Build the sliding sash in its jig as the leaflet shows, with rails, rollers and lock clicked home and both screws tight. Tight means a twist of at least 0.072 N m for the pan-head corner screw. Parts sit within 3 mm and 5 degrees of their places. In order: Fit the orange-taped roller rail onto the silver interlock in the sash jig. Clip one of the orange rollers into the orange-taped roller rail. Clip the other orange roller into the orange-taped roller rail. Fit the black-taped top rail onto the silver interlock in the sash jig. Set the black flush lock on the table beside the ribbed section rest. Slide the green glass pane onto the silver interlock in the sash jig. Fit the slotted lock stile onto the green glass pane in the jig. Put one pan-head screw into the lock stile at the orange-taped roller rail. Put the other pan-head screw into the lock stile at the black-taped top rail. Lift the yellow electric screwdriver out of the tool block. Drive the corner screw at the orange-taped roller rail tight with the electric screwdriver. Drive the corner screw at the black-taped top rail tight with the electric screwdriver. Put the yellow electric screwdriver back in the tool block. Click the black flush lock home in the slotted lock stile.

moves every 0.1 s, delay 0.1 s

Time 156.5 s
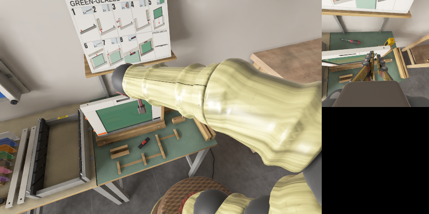C551 R477622374505580560596480520007e541528261 E481552

R450489491492497503500
R450489492492497503500
R449490493492497504500
R449491494493497504500
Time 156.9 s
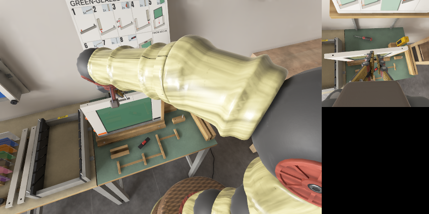C551 R455618370499586550596486525007e532527269 E481552

R448492496493497504500
R448494496492497503500
R451496497493497503500
R454497498494497504500
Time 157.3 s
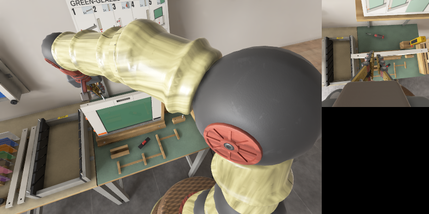C551 R432615367494591540595494530007e519529278 E481552

R466500499495498503500
R478504499497498502500
R490508499
R498510499
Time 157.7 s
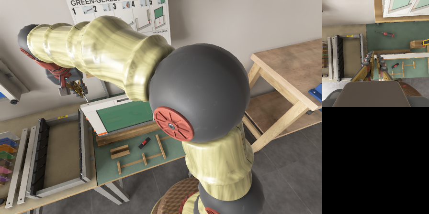C551 R417616367490594533594499533007e510533284 E481552

R501508499
hold
R501499500499500500500
hold
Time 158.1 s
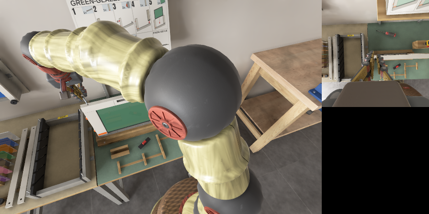C551 R415619367489594533594500534007e508533285 E481552

hold
hold
hold
R502497498
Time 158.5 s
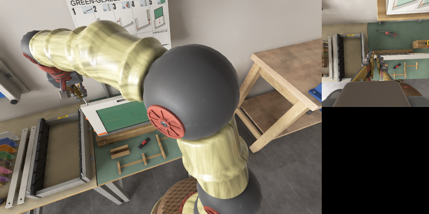C551 R415619367489594532594500534007e508533285 E481552

R503497498
hold
hold
hold
